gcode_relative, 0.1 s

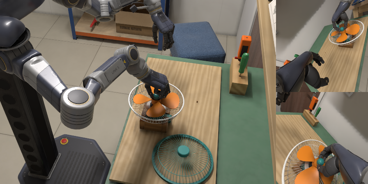R 512 -17 169, 0 0 -100, 96 30 0, 17, tips 15 31 124, 23 63 125, 6 62 125, -10 42 57, -22 42 51. L 481 259 217, 0 0 -100, -81 58 0, 48, tips 15 -15 124, 23 -78 126, 6 -78 126, -10 -40 66, -21 -40 59. Base. Camera 642 -917 1052, -16 70 -69, 98 22 0

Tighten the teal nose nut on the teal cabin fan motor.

T1 G91 G1 X0.4 Y0.2 Z0.0 A0.1 B0.0 C-11.1 S2.1
T1 M100 (ring) 0.1 1.1 -0.7
